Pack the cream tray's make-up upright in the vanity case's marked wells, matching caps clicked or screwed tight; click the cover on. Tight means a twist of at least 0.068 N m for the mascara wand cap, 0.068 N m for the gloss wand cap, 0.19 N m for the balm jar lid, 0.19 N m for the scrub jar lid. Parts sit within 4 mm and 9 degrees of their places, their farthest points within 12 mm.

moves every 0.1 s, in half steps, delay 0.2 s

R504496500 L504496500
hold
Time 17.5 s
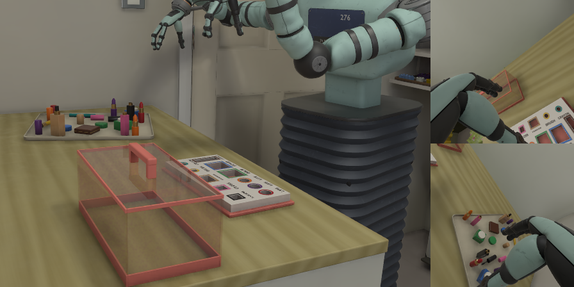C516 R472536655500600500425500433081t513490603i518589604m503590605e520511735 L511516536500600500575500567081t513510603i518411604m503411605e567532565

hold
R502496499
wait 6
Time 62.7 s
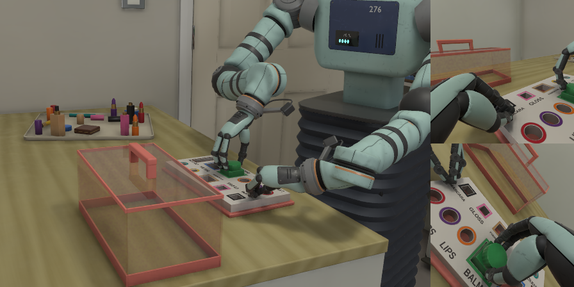C516 R518585518500600500419500441036t509514604i521562606m505563606e517554603 L528587483463566565593525528000t510466603i518460605m503459604e615550510

R503466501t502495500i499506500 L501436504
R503458503t501499500e494488490 L503426503
R501470504e494488491 L504450505
hold
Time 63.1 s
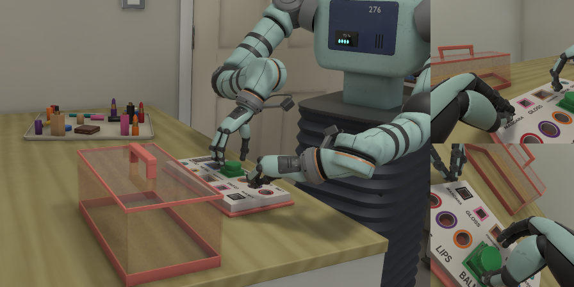C516 R518580518500600500419500441050t512507604i520570606m505570606e516552602 L528578483464567565593524527000t510466603i518460605m503459605e618552510

L501496502
hold
hold
Lt501498500
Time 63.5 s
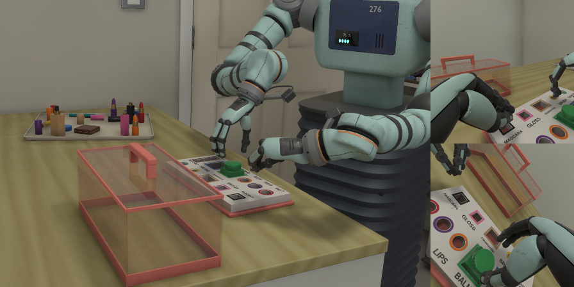C516 R517578518500600500419500441050t513508604i520570606m505570606e516552602 L528574483464566565593524528000t510466603i518460605m503459605e619552510

R503496503 Li500499500
Li500500499
hold
hold
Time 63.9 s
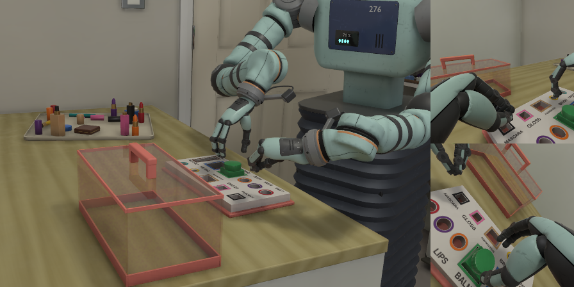C516 R518578518500600500419500441050t513508604i520570606m505570606e516552602 L528574483464566565593524528000t510466603i518461604m503459605e619552510

R489496526500506500500t500495500i500506500m500505500 L504494499505496496500
R476494554500514500500t500494500i500507500m500507500 L505492496509490490500
R465494576500522500500 L506488493511484485500
R458492590500526500500t500497500e492522563 L507486491514480482500
R454492595500526500500e494518567 L507486491518478480500
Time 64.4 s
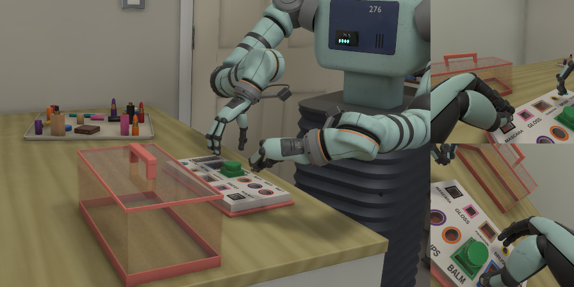C516 R514578526500600500415500447059t513504604i520576606m505576606e516556610 L529574482464565567593518533000t510466603i518461604m503459605e620553510

R452492598503528501500e499518569 L507486491520476479500i501498500
R452492598503528501500 L509486490517476478500
R452492598501528502500 L508488488517478478500
R452492598500530500500 L508488488518478480500t500498499
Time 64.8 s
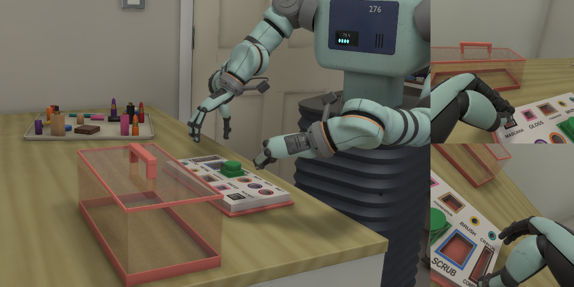C516 R503576546500600500406500465063t513502604i520577606m505577606e515560626 L530571480462561569587498550000t510466603i518461604m503459605e623553508

R452492598502530499500e507508566 L507486491518478480500
R451492599503528501500 L508486488517478478500
R451492599503528501500 L508486488517478478500
R453492600501528502500 L509486490518478480500
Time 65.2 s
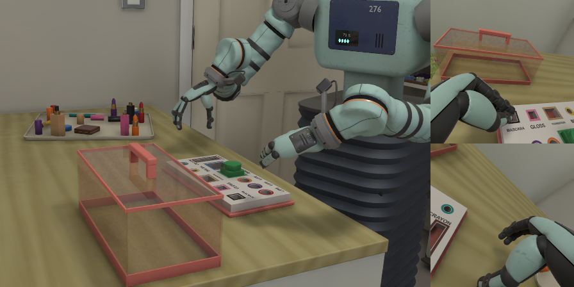C516 R492575567500600499401500486063t513502604i520577606m505577606e516562641 L532569477459558571575477562000t510466603i519461604m503459605e624551506

R453492600501528502500e507490566 L509486490518478480500
R452492598502530499500e503484563 L509486490517478478500
R452492598502530499500e506484560 L508486488517478478500
R452492598501528502500 L508486488518478480500
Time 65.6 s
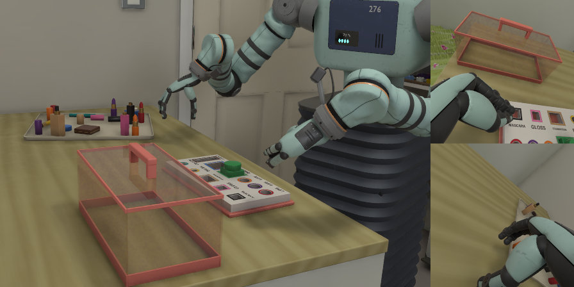C516 R481574589500600499400500507063t513502604i520577606m505577606e518560656 L533566474456555571558457569000t510466603i519461604m503459605e624548503

R454492597501528502500 L509488490518478480500
R454492597503528501500 L509486490517478478500
R454492595503528501500 L509486490517478478500
R452492596500528500500e507474545 L508484488518478480500
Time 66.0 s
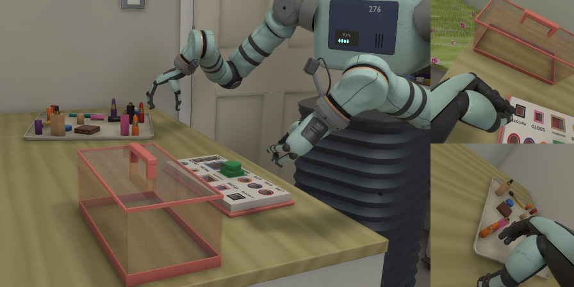C516 R470573610500600500404500528063t513502604i520577606m505577606e521556669 L534564472453552571538439570000t510466603i519461604m503459605e623544500

R452492598500528500500 L508486488518478480500t501498500
R454490597501528502500 L509486490517478478500
R454490597503528501500 L511486489517478478500i500499500
R454492597503528501500 L511486489518478480500t501497499
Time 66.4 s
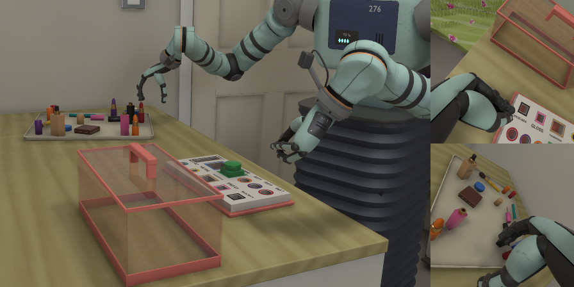C516 R459571632500600499412501548063t513502604i520577606m505577606e522551678 L536561469449550570515425565000t510466603i519461604m503459605e621538497

R454492595501528502500 L508486488518478480500
R455492595501526502500 L508486488517478478500
R458496590501526502500 L509486490517478478500
R470514566501520502500 L510486492518478480500t501498499
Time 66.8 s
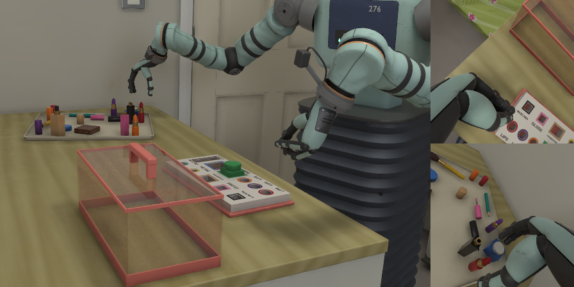C516 R447570653500600499424501565063t513502604i520577606m505577606e522546683 L537559466445549568492416554000t510466603i518461604m503459605e617531495

R486530536503510501500 L509486490516480481500i500498500
R497522514503504501500 L509488490513484484500
R501506504 L507490495510488487500
hold
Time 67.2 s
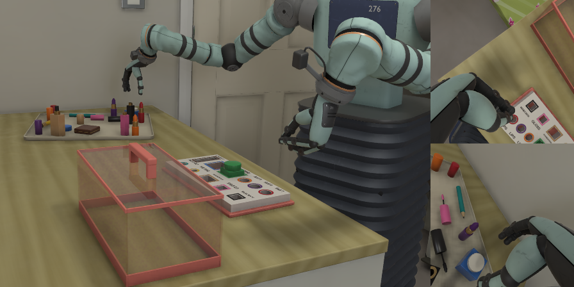C516 R441574665500600500433500574063t513502604i520577606m505577606e522545684 L538556464441548565472413540000t510466603i518461604m503459605e613524494

L504496500502498499500
hold
hold
hold
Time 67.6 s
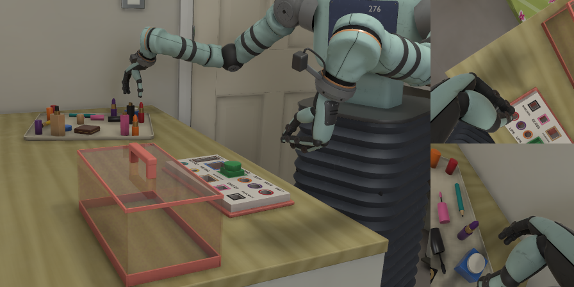C516 R441575665500600500433500574063t513502604i520577606m505577606e522545684 L539556463440548564466412535000t510466603i518461604m503459605e612522494

hold
R504496499 L504498500
R503494497e494494502 L506498500t500498500
hold
Lt500498499
hold
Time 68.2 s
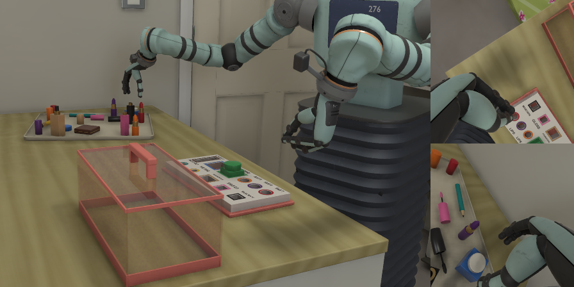C516 R441575665500600500433499574063t513502604i520577606m505577606e522545684 L539556463440548564467412535000t510466603i518461604m503459605e613523494

hold
R502520499t500505500i500496500m500496500
R502542499
R500552500t500505500i500496500m500495500
R500554500t500504500i500496500m500495500
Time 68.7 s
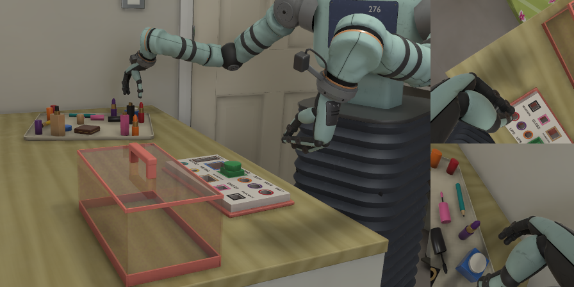C516 R441578665500600500433500574059t513504604i520575606m505575606e523546684 L539556463440548564467412535000t510466603i518461604m503459605e613523494

R502542499498500501500t500501500i500501500m500499500
R504524499t500505500i500498500m500498499
R504508500500500500500t500502500 Lt501498500
Rt500502500i500499500m500498500
